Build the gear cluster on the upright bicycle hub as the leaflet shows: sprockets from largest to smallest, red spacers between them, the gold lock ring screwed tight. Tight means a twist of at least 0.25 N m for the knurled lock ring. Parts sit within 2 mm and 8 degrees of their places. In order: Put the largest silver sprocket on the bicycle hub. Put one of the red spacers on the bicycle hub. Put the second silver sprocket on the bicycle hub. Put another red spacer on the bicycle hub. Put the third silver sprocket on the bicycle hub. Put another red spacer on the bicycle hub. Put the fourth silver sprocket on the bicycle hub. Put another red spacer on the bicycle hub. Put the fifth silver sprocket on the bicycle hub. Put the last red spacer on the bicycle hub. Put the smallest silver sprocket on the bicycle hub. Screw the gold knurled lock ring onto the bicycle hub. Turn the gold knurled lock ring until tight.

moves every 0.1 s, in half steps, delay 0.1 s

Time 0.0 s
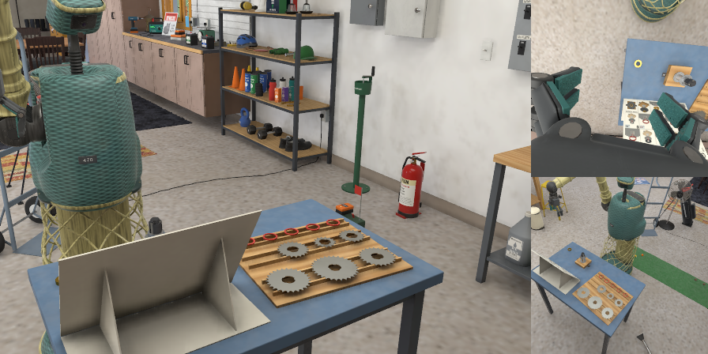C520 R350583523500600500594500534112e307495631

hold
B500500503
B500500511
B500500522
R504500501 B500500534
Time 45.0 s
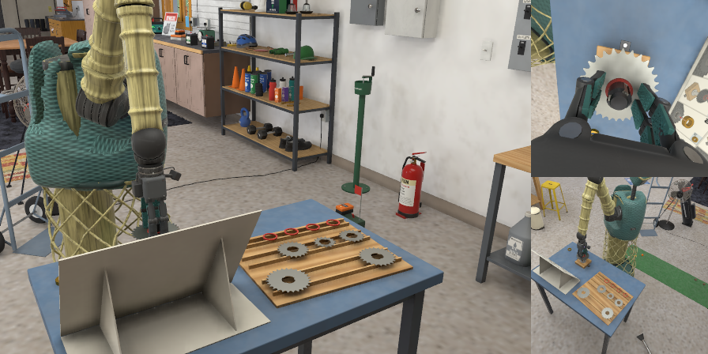C520 R429653557500600500544500410055e414480592

hold
R500490500
R500470500
R502446502500500500540
R511422504500500500540
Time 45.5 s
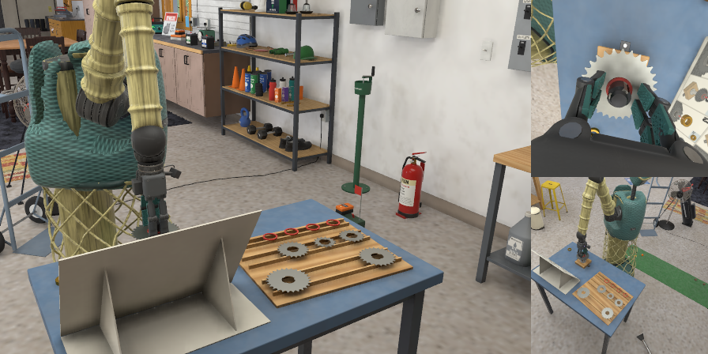C520 R429650557500600500544500410055e413478594

R533416500498500500540
R574434492500500500540
R607464484500500500519e545504534
R622494475
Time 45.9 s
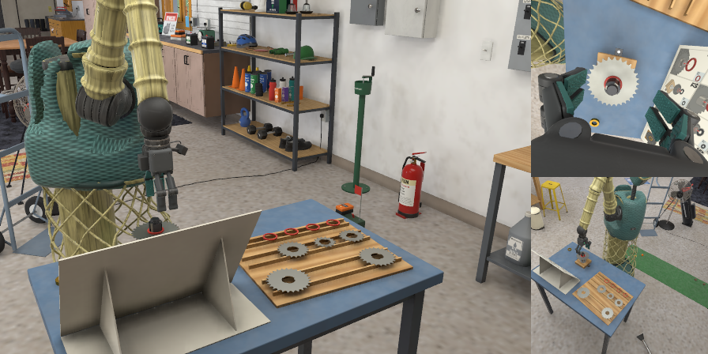C520 R437634557500600500544499410109e413471611

R623512471500498500500
R620524469
R618534468
R615542464502498498500
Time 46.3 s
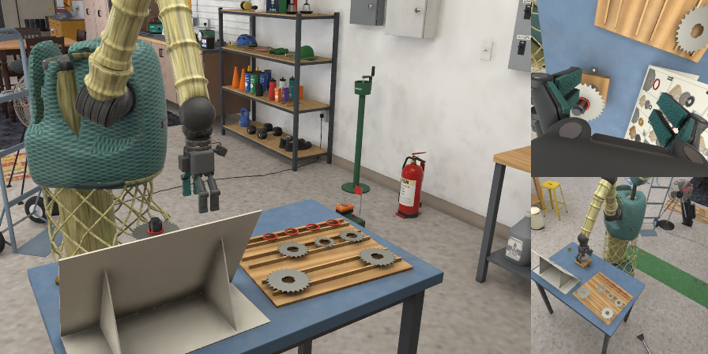C520 R463635551499600500545500411112e430479612

R613548461e567560457
R606552460499498496500e565566457
R602558461e568570459
R602566461e570578459
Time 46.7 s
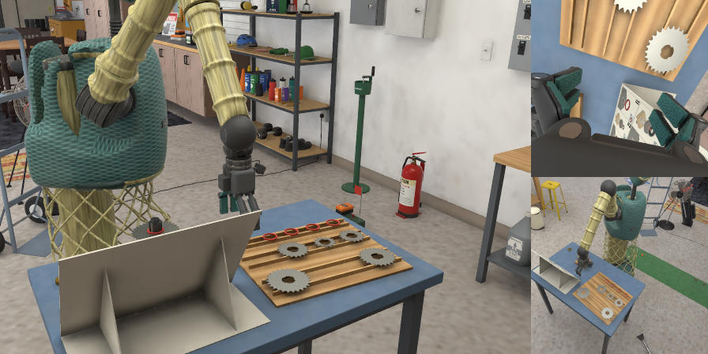C520 R488645542499600500546501411112e447492604

R594574460498498498500e566586459
R582582462
R567584469
R547576477
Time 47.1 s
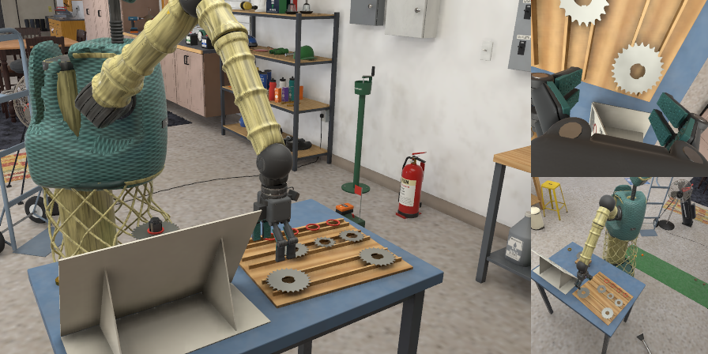C520 R509660534499600500547500412112e462511597

R526562487
R511540494
R502524500
R500510500500500498500
